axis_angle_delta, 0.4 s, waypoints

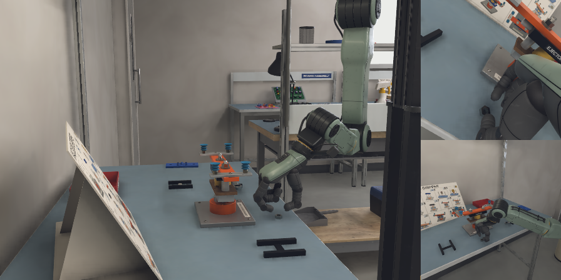R 339 323 17, 0 0 -100, 97 22 0, 16, tips 22 31 129, 23 78 130, 8 53 89, -13 48 79. Base. Camera 415 1386 389, 9 -98 -17, -100 -9 -1

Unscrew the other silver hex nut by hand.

position: 1.1 0.1 10.8; rotation: -0.88 0.43 0.21 0.1; gripper: 1.0; thumb: 0.0 0.3 -0.2; index: 0.0 -0.4 -0.1; middle: 0.0 0.0 0.0; ring: 0.0 0.1 0.0
base: 0.0 0.0 0.0
